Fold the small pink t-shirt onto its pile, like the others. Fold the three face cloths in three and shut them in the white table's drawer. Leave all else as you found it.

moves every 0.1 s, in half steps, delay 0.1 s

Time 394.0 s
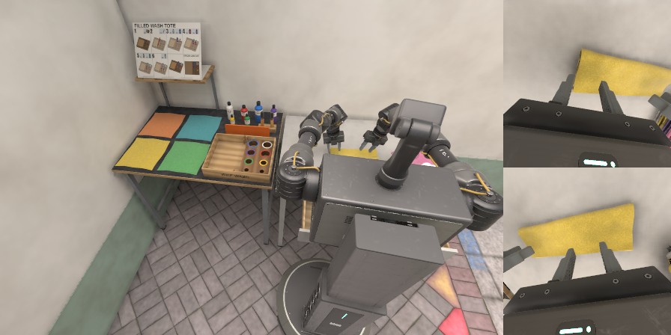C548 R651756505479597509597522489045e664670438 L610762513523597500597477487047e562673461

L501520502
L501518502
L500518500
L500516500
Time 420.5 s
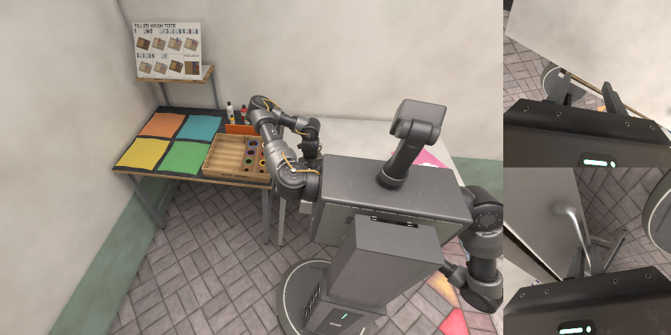C548 R636792412483575564486562423012e686739313 L563743453514599503596485523058e500651467

R505500536
R504500535
R504500530
R504500530
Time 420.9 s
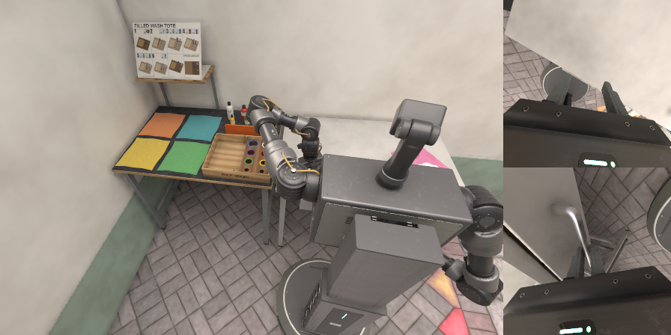C548 R637792418483575564486562423012e687741318 L563743453514599503596485523058e500651467

R503500528
R503500528
R502500527
R503500524
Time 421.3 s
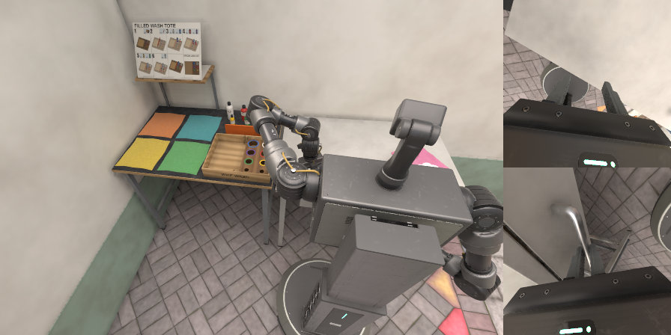C548 R638792422483575564486562423012e687742322 L563743453514599503596485523058e500651467

R503500524
R502500522
R501500518
R501500513
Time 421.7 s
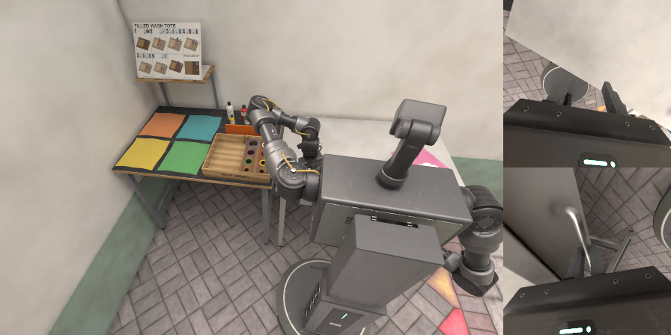C548 R639792425483575564486562423012e688742324 L563743453514599503596485523058e500651467

hold
hold
hold
R500500507502500499510
R499500505502500499518
